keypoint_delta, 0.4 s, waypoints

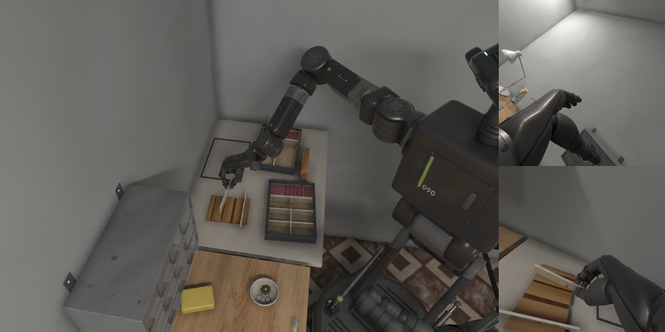R -71 993 873, -15 97 -17, -95 -10 29, 0, tips 15 41 125, 24 55 125, 6 55 125, -10 41 58, -21 40 53. L 189 596 240, -85 -15 50, 42 36 83, 96, tips 15 12 123, 21 -106 124, 4 -106 125, -13 -107 122, -28 -104 102. Camera 1075, 0 72 70, 100 0 0

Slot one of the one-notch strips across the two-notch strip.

R549496539485501511483499527t501513495i498494498m500493496r500501499l500501499 L500500500500500500500500500
